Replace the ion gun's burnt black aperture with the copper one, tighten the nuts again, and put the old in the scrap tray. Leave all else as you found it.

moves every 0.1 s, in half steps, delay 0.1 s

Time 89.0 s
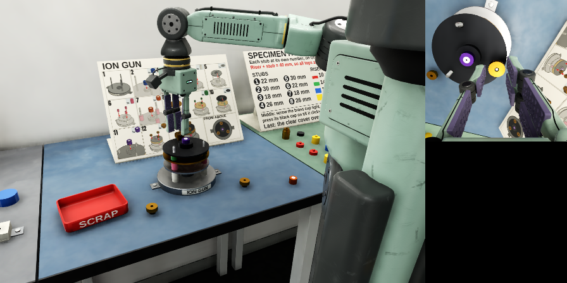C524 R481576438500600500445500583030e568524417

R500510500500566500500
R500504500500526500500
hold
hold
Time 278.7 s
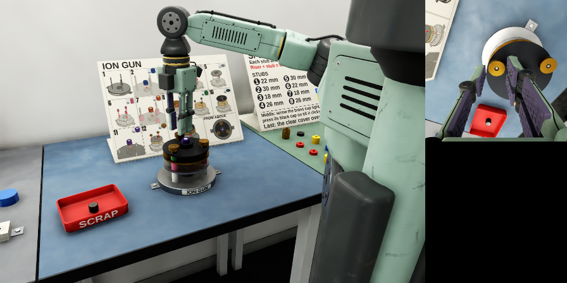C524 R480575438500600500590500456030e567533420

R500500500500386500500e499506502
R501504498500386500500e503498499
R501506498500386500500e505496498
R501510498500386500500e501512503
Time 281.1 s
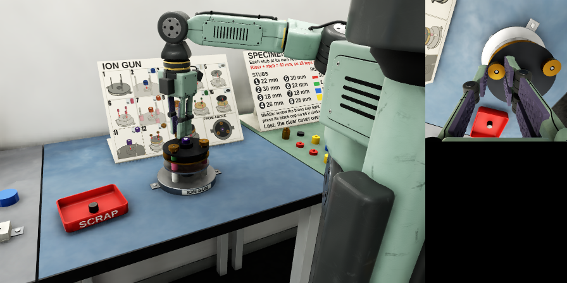C524 R481578438500600500563500422022e568524417

R500500500500612500500
R500500500500612500500e499504502
R500500500500614500500
R500500500500614500500e499504502
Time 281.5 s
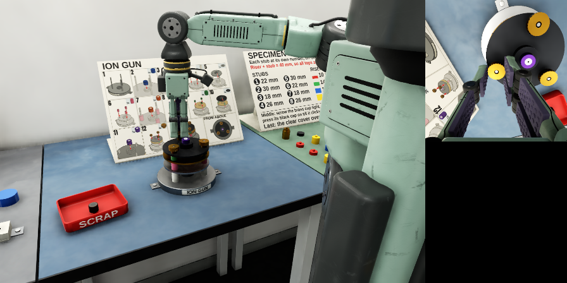C524 R481578438500600500486500401022e568524417

R500500500500616500500
R500500500500614500500
R500500500500616500500e501508503
R500500500500614500500
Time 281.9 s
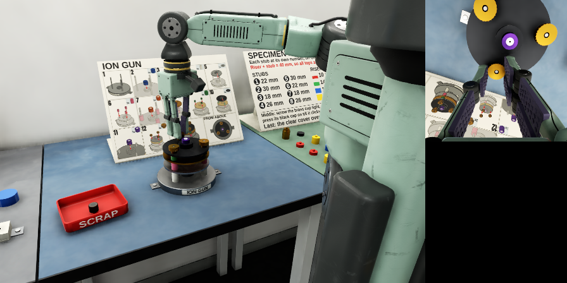C524 R481578438500600500417500444022e568524417

R500500500500616500500
R500502500500614500500e502502501
R500502500500614500500
R498502499500616500500e501510503
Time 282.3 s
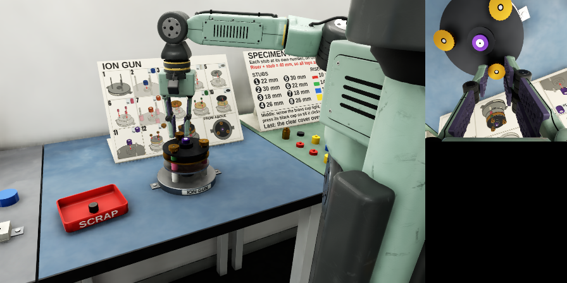C524 R481578438500600500401500514022e568524417

R498502499500614500500
R498502499500614500500
R498502499500606500510
R498502499500566500508
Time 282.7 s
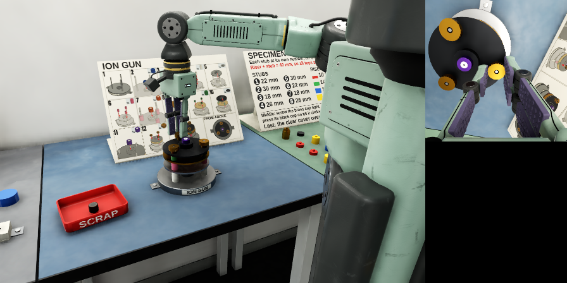C524 R481578438500600500453500588023e568522416

R500500500500526500500
hold
hold
hold
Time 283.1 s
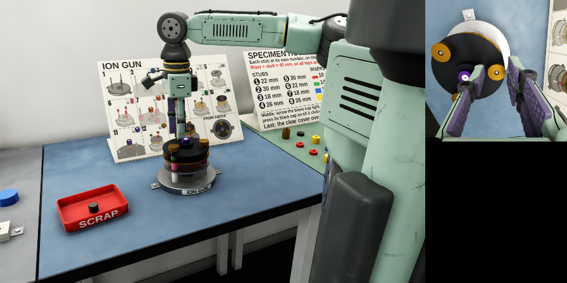C524 R481578438500600500472500596033e568522416

hold
hold
hold
R500494500500454500500e501506503
R500486500500408500500
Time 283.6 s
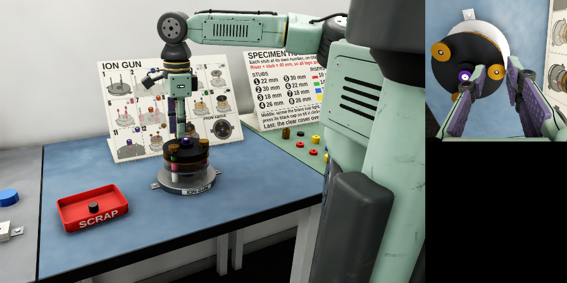C524 R481577438500600500460500592031e568522416

R500486500500388500500e501524509
R502492501500386500500e501526509
R501498503500384500500e500530511
R499500502500384500500
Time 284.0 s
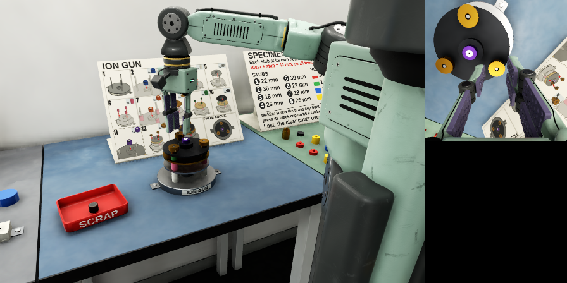C524 R481575438500600500406500533031e568528418

R500500500500386500500e496526509
R500500500500386500500
R498500499502384501500e495522507
R498502499500386500500e497502501
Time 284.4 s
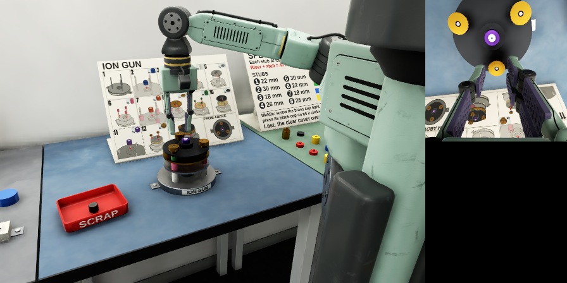C524 R481575438500600500412500453031e567534420

R500500500500384500500e499490497
R499498502500386500500
R499500502500388500500e497508503
R497502501502388501500e501490498
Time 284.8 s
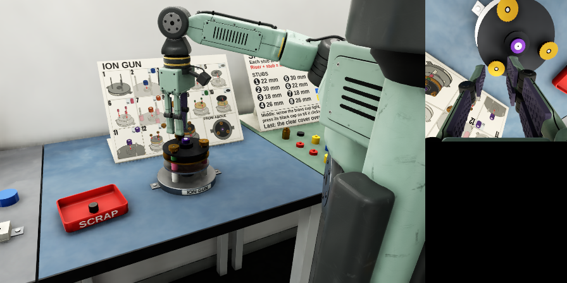C524 R480575438500600499477499403031e567534420

R500500500502388501500e501492498
R501500498500386500500
R500500500500384500500e498496499
R498500499500386500500e502488496
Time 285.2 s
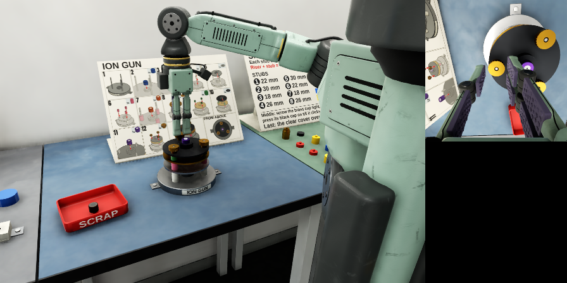C524 R480576438500600500556500417031e567534420

R501498498502388501500
R500502500500384500500e502504501
R499502502500386500500e502488496
R501500498500386500500
